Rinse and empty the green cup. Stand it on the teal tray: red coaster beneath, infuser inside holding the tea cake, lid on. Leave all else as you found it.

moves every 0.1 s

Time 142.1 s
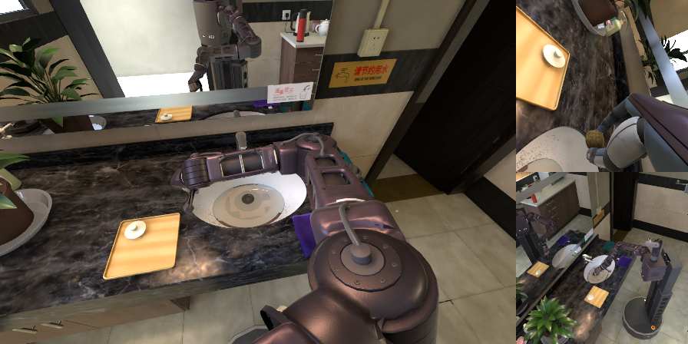C546 R450622350510594533408496540010t511523604i513554605m505537556r491535549l482534545e531575334 E456546

R567492516500515500500m500501498r500501499
R567492516500515499500r500500499
R566493516499514499500
R566494517499514499500
R565493517500514499500t502506499i501494499
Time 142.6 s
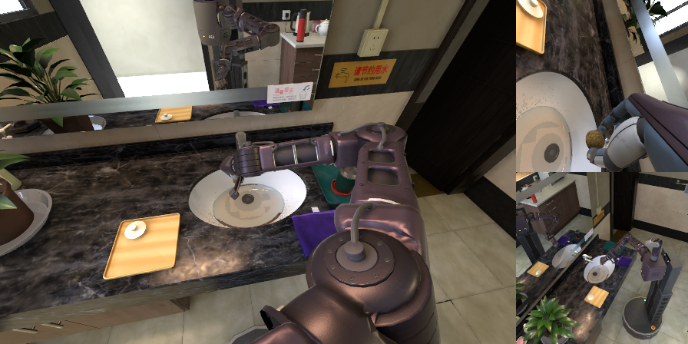C546 R485618359518594528422497562010t511523604i513554605m505538554r491535549l482534544e559565329 E456546

R566494515500514499500t501504499i500496499m500500501
R566495514499514499500m500499502r500500501l500500501
R566496513499514499500
R566496513500514499500r500500502
R566497513500514499500
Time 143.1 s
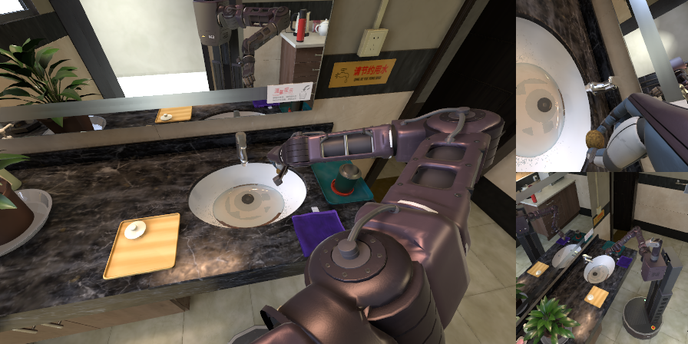C546 R517616365525594523438498578010t511522604i513554605m506537556r491535550l482534545e579550315 E456546

R565498513499514499500e522478473
R567498513499515499500
R566499514500514499500
R566499514500514499500
R565500514500514499500
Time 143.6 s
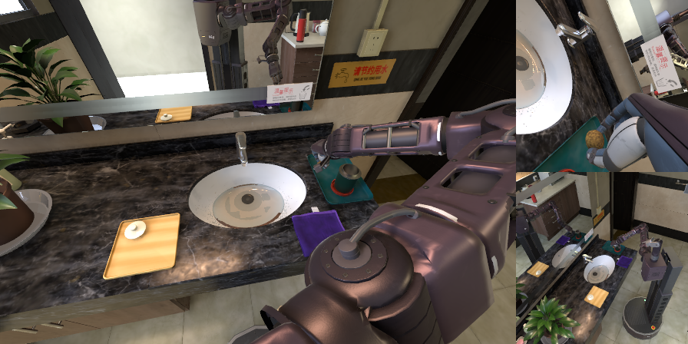C546 R555616373531594514462499592011t511522604i513554605m506537556r491535551l482534545e588539303 E456546

R566500515501514499500
R563503515501513500500t500506499i501494498m500500501
R554509512501512500500t500507499i501493498r500500499
R539515509501509499500m500501499
R519520505t501508498i501493498r500500498l501500499
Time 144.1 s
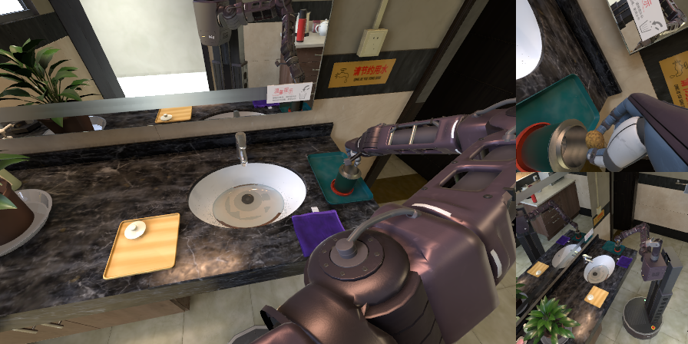C546 R583621379533594508481498598010t511522604i513554605m506537556r491535550l482534545e588538301 E456546

R505517502500501500500
R499509500t501506499i501494499m500500499
Rt501504499i501496499
Rm500500501r500500501l500500501
hold
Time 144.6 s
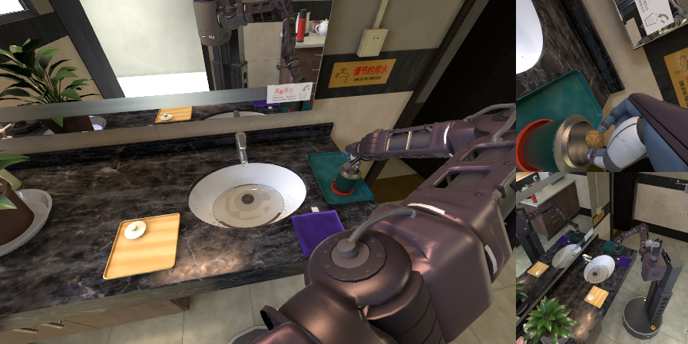C546 R583624379533594508481498598011t511522604i513554605m506537555r492535549l482534544e588540303 E456546

Rm500500502
hold
hold
hold
hold
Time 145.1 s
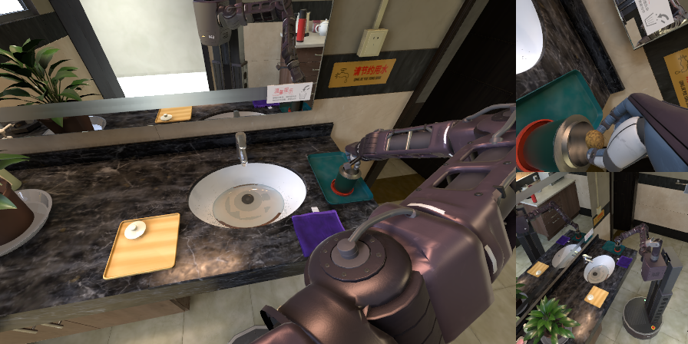C546 R583624379533594508481498598011t511522604i513554605m506537557r492535550l482534545e588540303 E456546

hold
hold
hold
hold
hold
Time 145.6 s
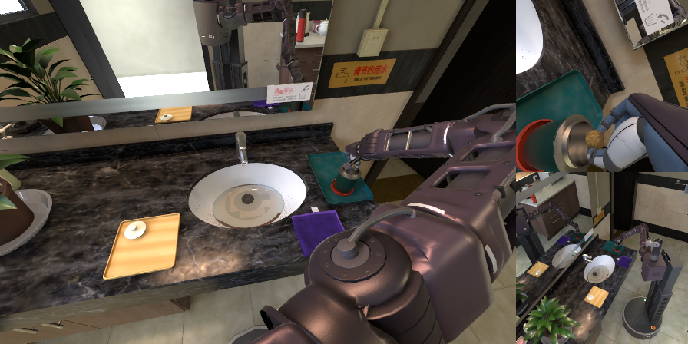C546 R583624379533594508481498598011t511522604i513554605m506537557r492535550l482534545e588540303 E456546

hold
R499504500
R499508500
R498510500
R498509500
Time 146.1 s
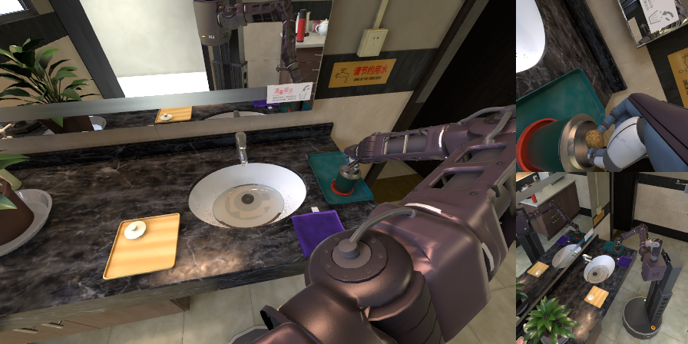C546 R583628379533594508481498598011t511522604i513554605m506537557r492535550l482534545e588542304 E456546

hold
hold
hold
hold
Rt500503499i500496499r500500501
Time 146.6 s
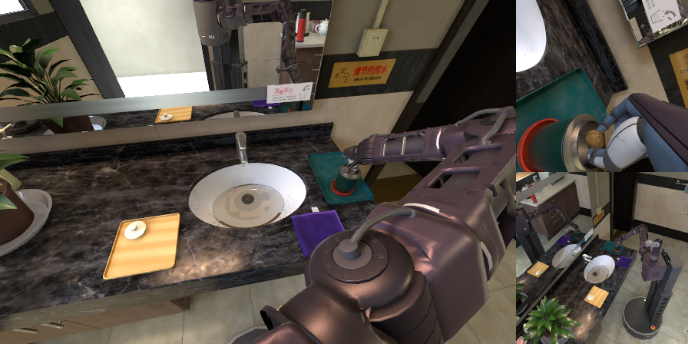C546 R583628380533594508481498598011t511522604i513554605m506537557r492535550l482534545e587543304 E456546

Rt500501500i500499500r500500501
Rt500499500i500501500r500500499
Rt500497500i500503500r500500499
Rt500496500i500504500
hold
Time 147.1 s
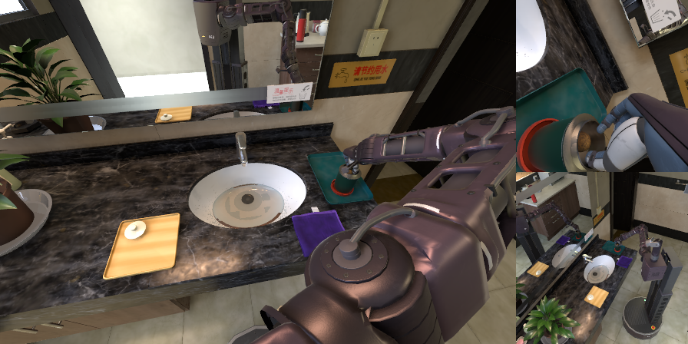C546 R583628380533594508481498598016t511519604i513557605m506537557r492535550l482534545e587543304 E456546

Rt501498500i500503500m500500502r500500502l500500501
Ri500502500m500499504r500499504
Ri500502500m500499504l500500501
Rt501500500r500499503l500500501
Rl500500501
